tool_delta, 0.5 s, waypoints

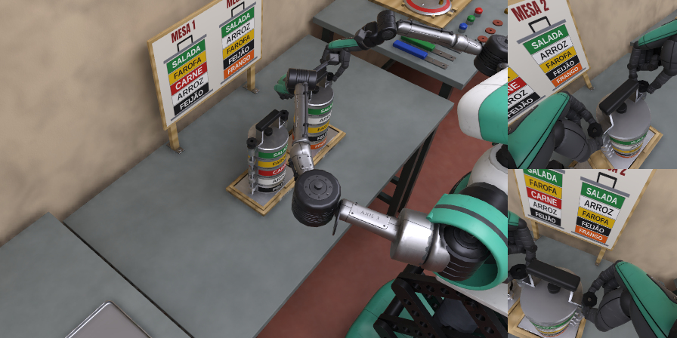R 230 963 1183, -23 94 -26, -74 0 67, 10, tips 13 30 124, 16 63 125, 6 45 62, -10 43 56, -22 42 50. L 138 963 1076, 31 94 16, 49 -1 -87, 10, tips 14 -29 124, 15 -63 125, 7 -45 62, -10 -43 56, -22 -42 51. Base. Camera 1201, 0 76 65, 100 0 0

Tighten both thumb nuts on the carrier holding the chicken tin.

R499500500495500511490t512540480i506464481m500500500r500500500l500500500 L501500497496500512490t503460481i508537480m500500500r500500500l500500500 B500500500
